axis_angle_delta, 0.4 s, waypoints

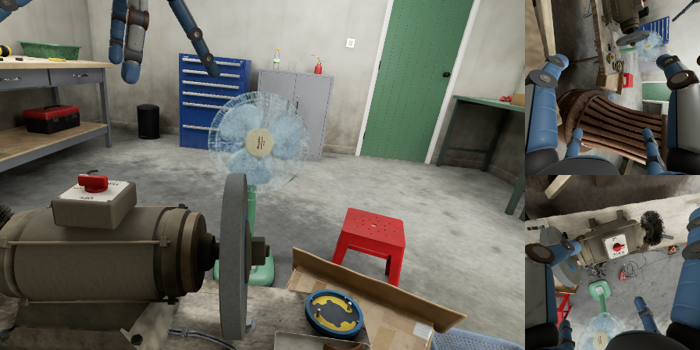R 577 -757 523, 16 -9 -98, 0 -100 9, 147, tips 0 -86 179, 146 0 157, 0 81 179, -146 0 158. L 589 128 381, -33 -82 -47, 34 -57 75, 195, tips 0 110 179, 110 0 179, 0 -110 179, -110 0 179. Base. Camera 631 -242 538, -49 -79 -36, -86 50 9

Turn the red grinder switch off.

right position: -0.2 0.0 0.1; rotation: -0.35 -0.89 0.31 0.5; gripper: 12.0; thumb: 0.0 1.2 0.0; index: 0.0 0.0 0.0; middle: 0.0 -1.7 0.0; ring: -0.1 -0.1 0.0
left position: -0.1 0.0 0.1
base: 0.0 0.0 0.0
